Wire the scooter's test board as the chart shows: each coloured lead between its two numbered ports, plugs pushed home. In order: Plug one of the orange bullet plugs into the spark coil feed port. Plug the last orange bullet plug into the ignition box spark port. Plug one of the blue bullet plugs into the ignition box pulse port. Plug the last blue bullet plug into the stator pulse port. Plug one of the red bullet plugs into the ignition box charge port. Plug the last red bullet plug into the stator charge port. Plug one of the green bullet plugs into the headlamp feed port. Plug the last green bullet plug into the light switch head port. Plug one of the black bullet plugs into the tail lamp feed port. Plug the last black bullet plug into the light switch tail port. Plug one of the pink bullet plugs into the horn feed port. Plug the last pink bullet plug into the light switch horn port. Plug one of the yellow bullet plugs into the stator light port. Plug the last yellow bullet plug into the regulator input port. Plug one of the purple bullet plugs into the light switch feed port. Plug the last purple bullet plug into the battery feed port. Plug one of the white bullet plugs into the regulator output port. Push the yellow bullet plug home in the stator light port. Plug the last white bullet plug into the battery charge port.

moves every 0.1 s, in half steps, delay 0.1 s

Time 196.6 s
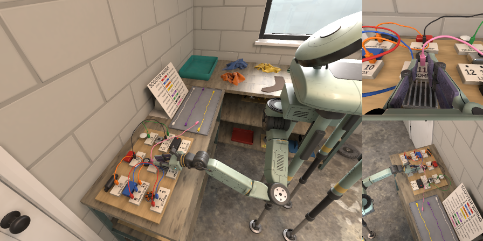C540 R460681395410533529530499595020e595690347

R549420499503496490500
R534410511504492482500
R522406520505488475500e456400474
R517410528508484469500e440388482
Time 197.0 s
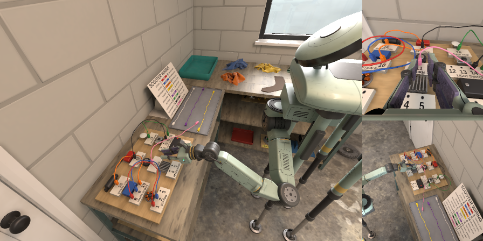C540 R471664395412540526526495596020e595676341

R516416532510482469500e439382491
R522424543509482467500
R526434552509482467500
R533448565509482467500
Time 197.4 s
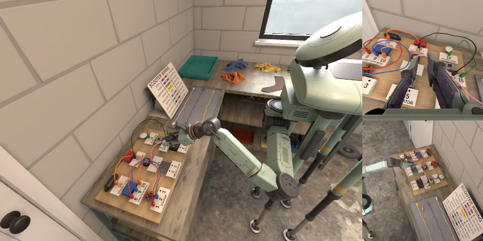C540 R475647402421558519512484598020e583652341

R538460573509482467500
R540476579507482467500
R541486583508480465500
R543496582508482465500
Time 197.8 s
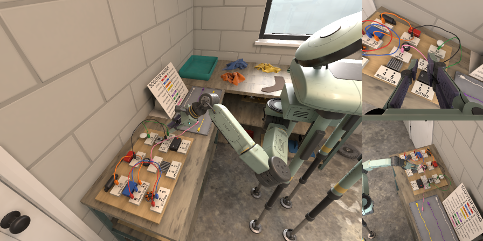C540 R483640417434574513494478597020e571635348

R543498582509482467500
R544500584509482467500
R545502586509482467500
R544504584509482467500
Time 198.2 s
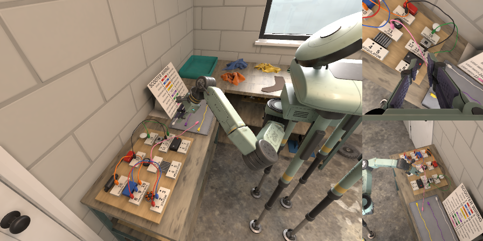C540 R491640434452587511475475594020e560624358

R543508582509482467500
R544514584508482465500
R540524579509482467500
R539534577509482467500
